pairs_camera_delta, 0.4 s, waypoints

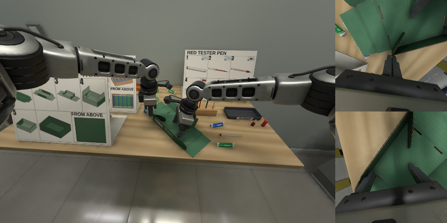R 38 79 517, -30 72 63, -2 -66 75, 91. L -80 7 531, -6 74 67, 16 67 -72, 1. Base. Head 0 40. Camera 412, 0 -77 -64

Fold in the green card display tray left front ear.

R: position x=+0 y=+3 z=+4 rotation rx=-1.4 ry=-0.2 rz=+0.2 grip=+1 | L: position x=-6 y=-4 z=-10 rotation rx=+1.7 ry=-5.8 rz=-4.0 grip=-1 | base forward=+0 left=+0 turn_left=+0.0
